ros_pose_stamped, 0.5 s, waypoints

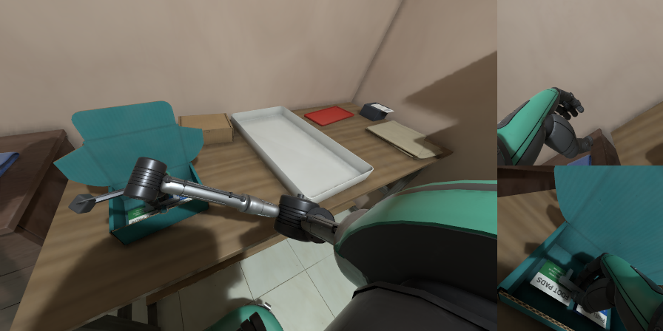R 495 9 854, -1 0 -100, 100 2 -1, 7, tips 15 37 124, 20 59 125, 4 58 124, -12 58 121, -28 56 109. L 630 182 1167, 58 -5 -81, -81 9 -58, 45, tips 15 -17 124, 21 -77 125, 4 -77 125, -13 -78 121, -28 -79 109. Base. Head -31 35. Camera 139 -46 1279, 60 -42 -68, -52 -85 8
right_pose: {position: {x: 0.4953, y: 0.0086, z: 0.8542}, orientation: {x: -0.700, y: -0.714, z: 0.002, w: 0.003}}
right_gripper: {position: 0.0068}
right_thumb: {thumb_x: 0.0153, thumb_y: 0.0366, thumb_z: 0.1242}
right_index: {index_x: 0.0203, index_y: 0.0587, index_z: 0.1251}
right_middle: {middle_x: 0.0038, middle_y: 0.0581, middle_z: 0.1244}
right_ring: {ring_x: -0.0120, ring_y: 0.0580, ring_z: 0.1211}
right_little: {little_x: -0.0279, little_y: 0.0560, little_z: 0.1092}
left_pose: {position: {x: 0.6299, y: 0.1818, z: 1.1675}, orientation: {x: -0.635, y: 0.709, z: -0.224, w: 0.209}}
left_gripper: {position: 0.0452}
left_thumb: {thumb_x: 0.0150, thumb_y: -0.0168, thumb_z: 0.1239}
left_index: {index_x: 0.0210, index_y: -0.0769, index_z: 0.1250}
left_middle: {middle_x: 0.0037, middle_y: -0.0772, middle_z: 0.1252}
left_ring: {ring_x: -0.0129, ring_y: -0.0775, ring_z: 0.1212}
left_little: {little_x: -0.0276, little_y: -0.0790, little_z: 0.1091}
base: {forward: 0.0000, left: 0.0000, turn_left: 0.000}
head: {pan: -0.549, tilt: 0.620}

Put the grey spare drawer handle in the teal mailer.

right_pose: {position: {x: 0.4953, y: 0.0086, z: 0.8562}, orientation: {x: -0.700, y: -0.714, z: -0.003, w: 0.006}}
right_gripper: {position: 0.0119}
right_thumb: {thumb_x: 0.0150, thumb_y: 0.0333, thumb_z: 0.1246}
right_index: {index_x: 0.0204, index_y: 0.0618, index_z: 0.1253}
right_middle: {middle_x: 0.0037, middle_y: 0.0614, middle_z: 0.1247}
right_ring: {ring_x: -0.0120, ring_y: 0.0606, ring_z: 0.1212}
right_little: {little_x: -0.0279, little_y: 0.0585, little_z: 0.1092}
left_pose: {position: {x: 0.6297, y: 0.1822, z: 1.1681}, orientation: {x: -0.635, y: 0.709, z: -0.224, w: 0.209}}
left_ring: {ring_x: -0.0129, ring_y: -0.0768, ring_z: 0.1212}
left_little: {little_x: -0.0280, little_y: -0.0784, little_z: 0.1095}
base: {forward: 0.0001, left: -0.0001, turn_left: 0.000}
